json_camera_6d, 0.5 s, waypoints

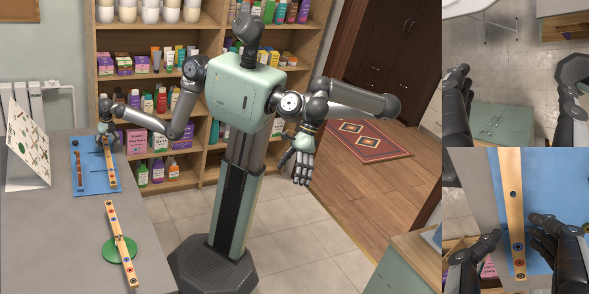R -592 -12 2086, -13 82 56, -94 7 -33, 40, tips 0 -30 145, 23 28 147, 0 28 147, -23 28 147. L 239 88 1367, -34 92 19, -34 -31 89, 126, tips 0 76 145, 23 -74 147, 0 -74 147, -23 -74 147. Base. Camera 2151, 14 -82 -56
{"right": {"position": [-0.592, -0.012, 2.086], "rotation": [0.314, 0.569, -0.760, -0.940, 0.075, -0.332], "gripper": 0.040, "thumb": [0.000, -0.030, 0.145], "index": [0.023, 0.028, 0.147], "middle": [0.000, 0.028, 0.147], "ring": [-0.023, 0.028, 0.147]}, "left": {"position": [0.239, 0.088, 1.367], "rotation": [-0.878, -0.237, -0.415, -0.338, -0.306, 0.890], "gripper": 0.126, "thumb": [0.000, 0.076, 0.145], "index": [0.023, -0.074, 0.147], "middle": [0.000, -0.074, 0.147], "ring": [-0.023, -0.074, 0.147]}, "base": [0.000, 0.000, 0.000]}

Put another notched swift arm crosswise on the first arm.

{"right": {"position": [-0.597, 0.016, 2.105], "rotation": [0.322, 0.569, -0.757, -0.938, 0.080, -0.338], "gripper": 0.041, "thumb": [0.000, -0.030, 0.145], "index": [0.023, 0.028, 0.147], "middle": [0.000, 0.028, 0.147], "ring": [-0.023, 0.028, 0.147]}, "left": {"position": [0.239, 0.088, 1.367], "rotation": [-0.878, -0.238, -0.416, -0.339, -0.305, 0.890], "gripper": 0.126, "thumb": [0.000, 0.076, 0.145], "index": [0.023, -0.074, 0.147], "middle": [0.000, -0.074, 0.147], "ring": [-0.023, -0.074, 0.147]}, "base": [0.000, 0.000, 0.000]}
